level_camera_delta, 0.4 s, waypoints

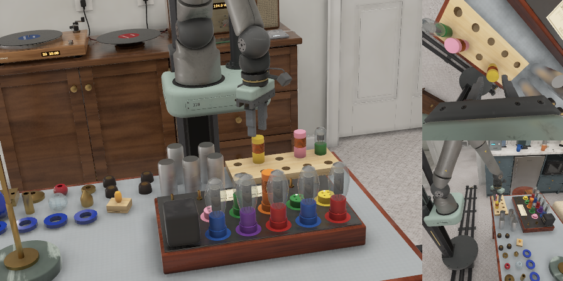R 80 559 1363, 0 100 0, -58 0 -82, 41. Base. Camera 675, -3 39 92, 100 7 0

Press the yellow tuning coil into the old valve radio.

R500505500500500500500 B500500500
